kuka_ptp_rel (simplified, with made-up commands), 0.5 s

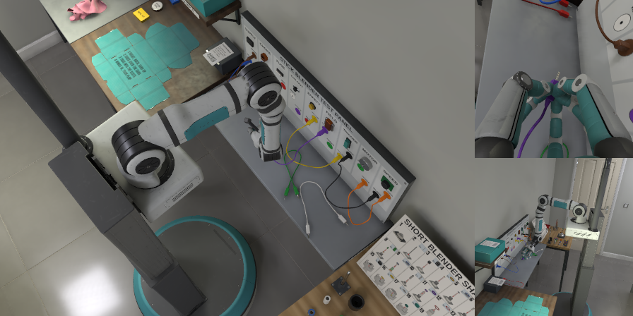R joints 14 79 102 -71 -49 107, 540 65 100, 41 63 -66, 69 -69 -23, 6, tips 0 -11 140, 7 -3 138, 6 7 139, -4 13 142, -12 -9 142. Torso joints 956. Base. Camera -69 -649 1692, 25 38 -89, 75 -66 -7

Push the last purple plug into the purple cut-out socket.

PTP_REL {A1 -3.68, A2 -2.35, A3 7.06, A4 25.60, A5 -3.92, A6 -3.77}
GRIP(0.0)
SET_ring({ring_x -0.5, ring_y -1.0, ring_z 0.0})
